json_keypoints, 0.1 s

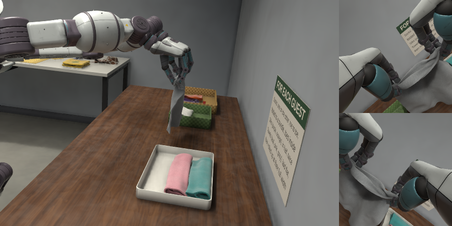R 1032 35 1104, 29 -1 -96, 95 14 29, 3, tips 21 43 155, 30 67 155, 5 65 156. L 1041 188 1102, 29 -2 -96, -94 20 -29, 6, tips 22 -39 154, 29 -67 155, 6 -65 155. Base. Camera 1151 -1237 1402, -10 94 -33, 99 14 9
{"right": {"points": [997.5, 36.4, 1218.9, 1021.3, 33.2, 1100.8, 1043.2, 36.5, 1107.4], "thumb": [20.9, 42.6, 154.6], "index": [29.7, 66.9, 155.4], "middle": [4.9, 65.2, 155.7]}, "left": {"points": [1006.2, 189.6, 1217.0, 1028.9, 190.3, 1098.5, 1053.2, 185.0, 1105.9], "thumb": [21.7, -39.4, 153.6], "index": [29.2, -66.9, 155.4], "middle": [5.7, -64.8, 154.8]}, "base": [0.0, 0.0, 0.000]}

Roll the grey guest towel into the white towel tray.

{"right": {"points": [997.0, 25.2, 1219.9, 1022.3, 22.3, 1102.2, 1041.3, 25.1, 1108.0], "thumb": [22.8, 62.0, 148.6], "index": [29.1, 55.4, 151.1], "middle": [5.9, 57.4, 151.8]}, "left": {"points": [1006.1, 179.3, 1218.0, 1031.6, 179.4, 1100.3, 1050.6, 175.3, 1106.1], "thumb": [22.7, -56.0, 149.0], "index": [29.1, -54.3, 150.6], "middle": [6.6, -59.8, 151.9]}, "base": [0.1, -0.2, 0.000]}
